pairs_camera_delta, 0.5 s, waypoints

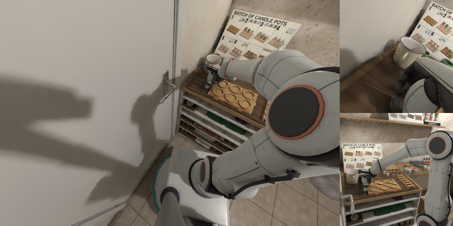R 246 -193 770, -19 43 88, 41 -78 47, 2, tips 25 49 154, 26 84 157, 9 62 106, -14 57 94, -30 55 85. Camera 578, 0 -51 -86

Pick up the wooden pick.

position x=+0 y=+7 z=+11 rotation rx=+0.1 ry=+0.0 rz=+0.1 grip=-2 thumb thumb_x=+0 thumb_y=+2 thumb_z=+0 index index_x=+0 index_y=-2 index_z=+0 middle middle_x=+0 middle_y=+0 middle_z=+0 ring ring_x=+0 ring_y=+0 ring_z=+0 little little_x=+0 little_y=+0 little_z=+0
